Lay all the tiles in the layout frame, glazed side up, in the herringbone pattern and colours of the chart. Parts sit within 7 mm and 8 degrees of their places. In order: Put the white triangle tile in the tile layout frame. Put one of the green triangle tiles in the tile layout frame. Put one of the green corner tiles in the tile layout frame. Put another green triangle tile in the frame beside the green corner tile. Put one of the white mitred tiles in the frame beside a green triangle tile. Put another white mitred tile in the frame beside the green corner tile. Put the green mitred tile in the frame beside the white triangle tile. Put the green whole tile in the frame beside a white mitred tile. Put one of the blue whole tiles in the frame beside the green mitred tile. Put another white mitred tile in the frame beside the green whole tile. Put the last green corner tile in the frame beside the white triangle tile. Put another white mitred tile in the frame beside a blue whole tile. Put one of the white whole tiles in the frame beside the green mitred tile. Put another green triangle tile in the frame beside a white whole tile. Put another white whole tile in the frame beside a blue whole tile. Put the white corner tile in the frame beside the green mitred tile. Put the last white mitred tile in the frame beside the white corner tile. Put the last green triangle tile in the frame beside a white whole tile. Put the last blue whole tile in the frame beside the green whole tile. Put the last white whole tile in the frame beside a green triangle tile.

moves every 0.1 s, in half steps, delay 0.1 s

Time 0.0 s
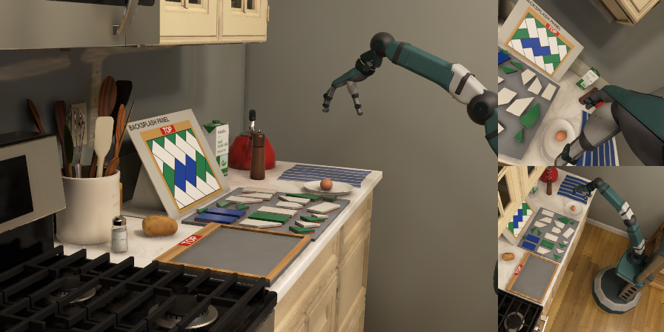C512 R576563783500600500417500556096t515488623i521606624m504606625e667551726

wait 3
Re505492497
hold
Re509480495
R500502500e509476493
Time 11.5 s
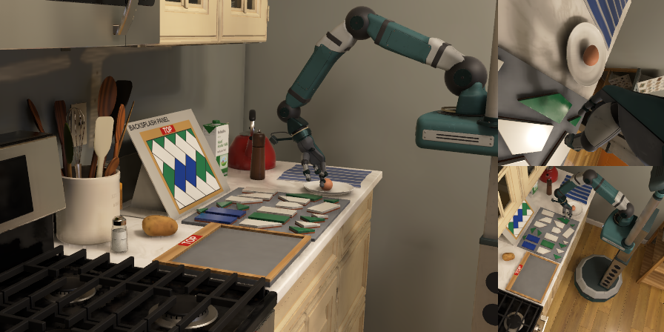C512 R555617772505573432577541549027t516517625i515575625m506544574e584496766

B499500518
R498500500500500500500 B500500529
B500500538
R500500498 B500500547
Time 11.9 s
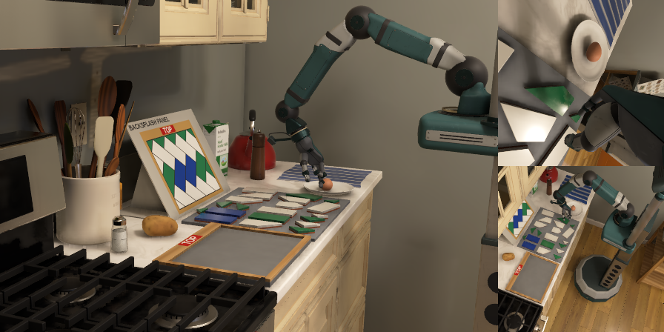C512 R554617766508573432574541553027t516517625i515575625m506544574e582496762

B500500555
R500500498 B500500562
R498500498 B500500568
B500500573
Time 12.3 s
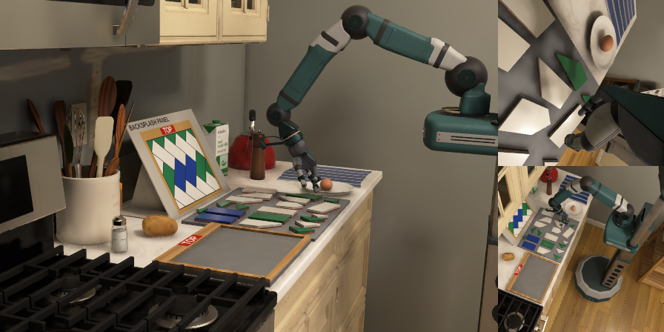C512 R549617748518573434565541564027t516517625i515575625m506544574e577496748

B500500578
B500500581
B500500583
R500500500 B500500584
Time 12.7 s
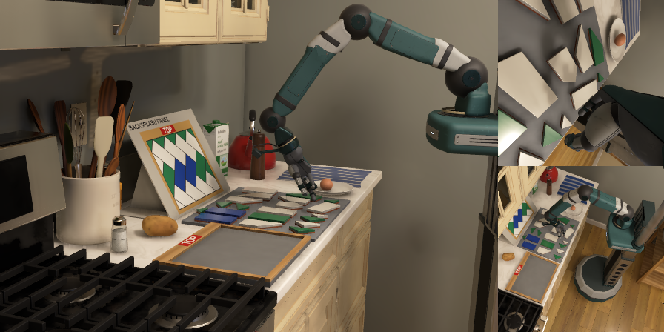C512 R546617721533573440549541577027t516517625i515575625m506544574e574496727

B500500584
B500500582
B500500579
B500500576
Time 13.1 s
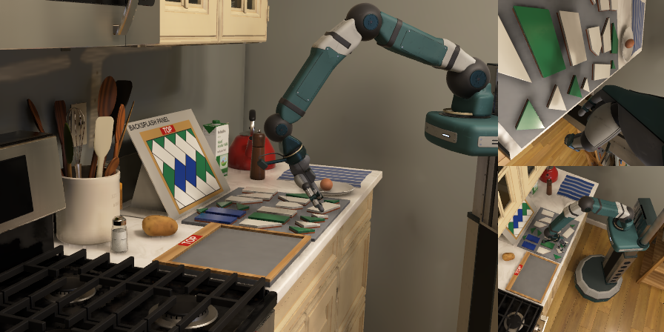C512 R551617691546573450529541587027t516517625i515575625m506544574e576496705

B500500570
B500500565
B500500558
B500500550
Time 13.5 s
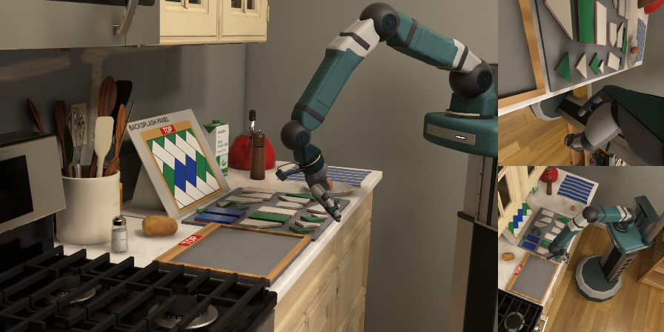C512 R560617668556573461510541591027t516517625i515575625m506544574e582496686

B500500541
B500500533
R497500504 B500500523
B500500513
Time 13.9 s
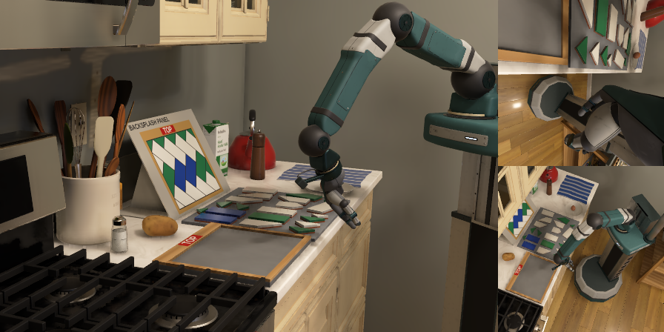C512 R568617655560573468498541591027t516517625i515575625m506544574e588496676

hold
hold
hold
hold
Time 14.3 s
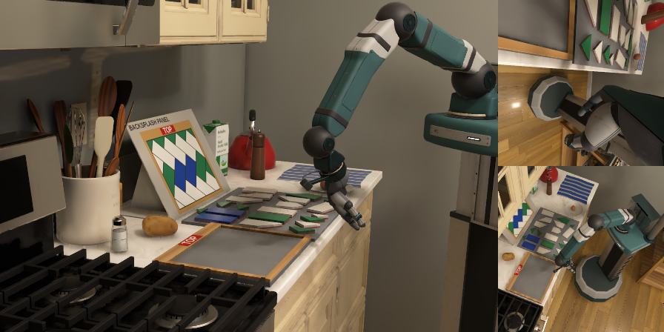C512 R570617653561573469496541591027t516517625i515575625m506544574e589496674

R488500514504508499500
R471502532509520497500
R449510557517536494500
R433516579523548493500
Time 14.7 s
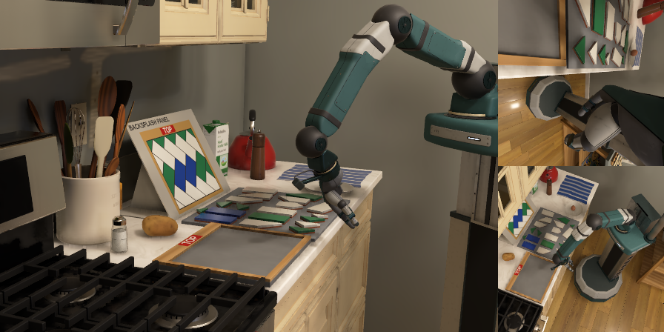C512 R566617657559574467506537593027t516517625i515575625m506544574e586497676

R429520592528552492500
R435520597528552490500
R441520598528552488500
R447520595528550488500
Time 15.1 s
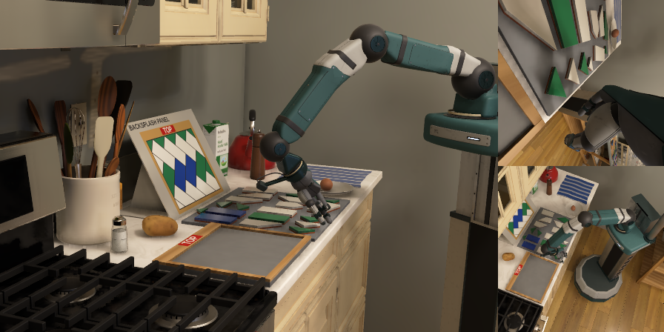C512 R551621677550577460543517588027t516517625i515575625m506544574e576509689

R460514579524540489500
R475508555517526493500
R488502526509514495500
hold
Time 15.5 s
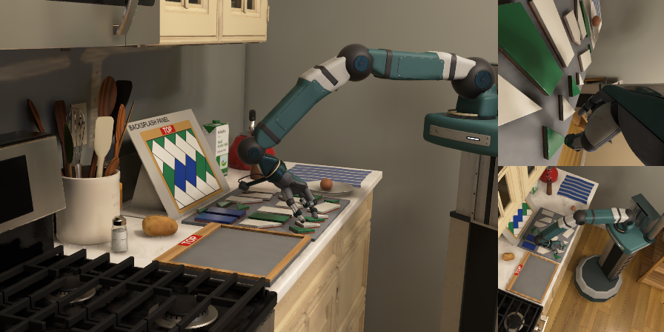C512 R543624693545580460566501576027t516518625i515575625m506544574e570522701

hold
hold
hold
hold
hold
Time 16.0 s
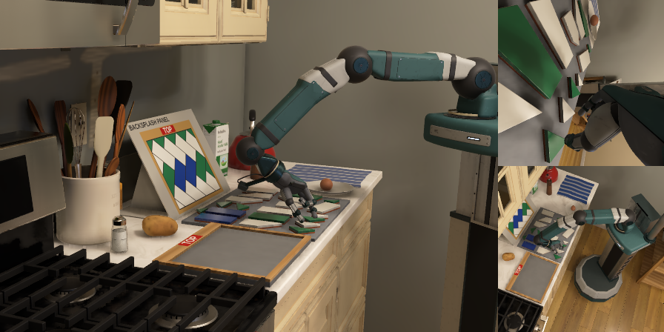C512 R543624693545580460566500575027t516518625i515575625m506544574e570523702

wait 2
R503506509502504502500
R505514519503508505500
R501518522502506502500
R495520517498502498500
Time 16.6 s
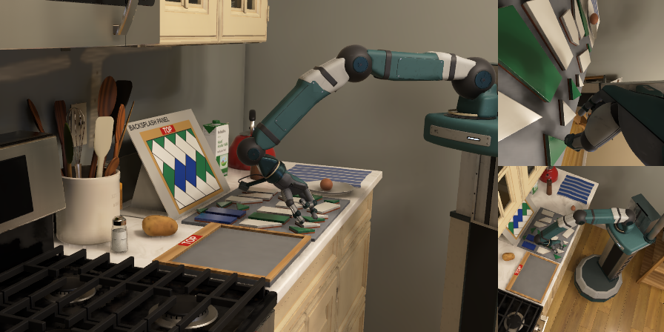C512 R543625694543581460568500573027t516518625i515575625m506544574e570522703

R492522511497500495500
R493520507
R497514504498500500500
R500508502
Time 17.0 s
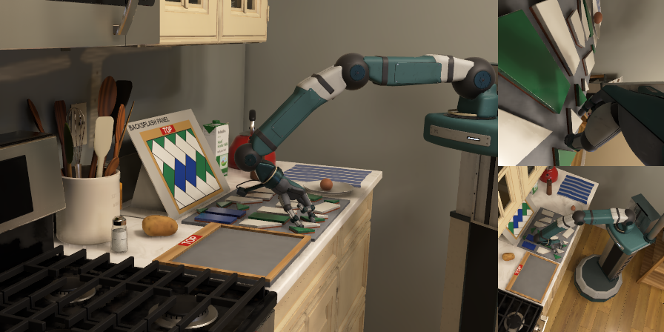C512 R542630697544579458569500573027t516518625i515575625m506544574e569528705

R500506500
Rt501501500
hold
Ri501501501
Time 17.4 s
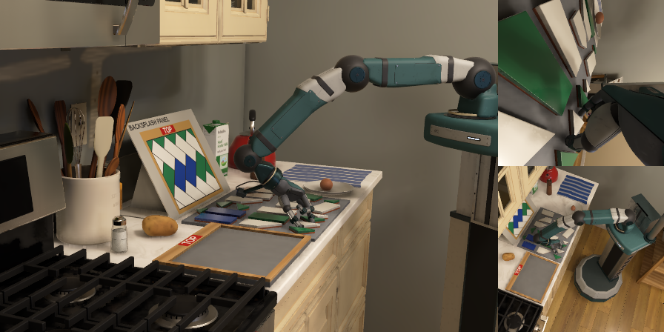C512 R542630698544579458569500573028t514517624i514575625m506544574e569529706

Rt502502500
R500502498i501502501
R500500498t502501500
R502500500500500500500t502501500
Ri501501500
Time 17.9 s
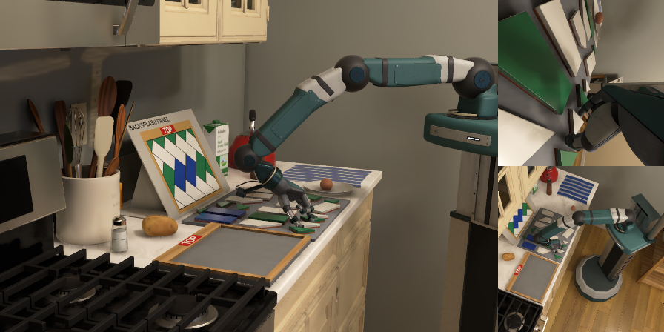C512 R542630697544579458569500573027t515518624i515576626m506544574e569529705

hold
R500502500
Rt501506500i500495500
Rt500505500i500494500
Rt500505500
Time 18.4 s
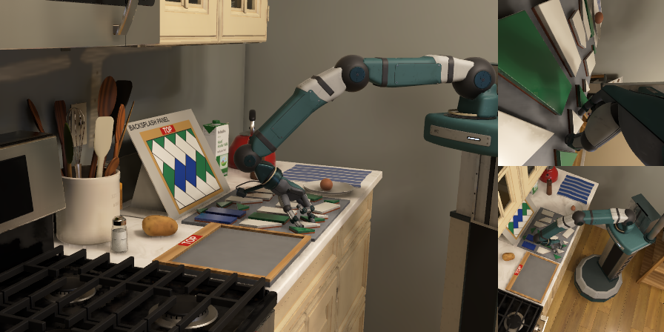C512 R542630697544579458569500573026t515519624i515576626m506544574e569529705

Rt500505500i500493500
Ri500493500
Rt500505500i500492499
Rt501502499i501495498
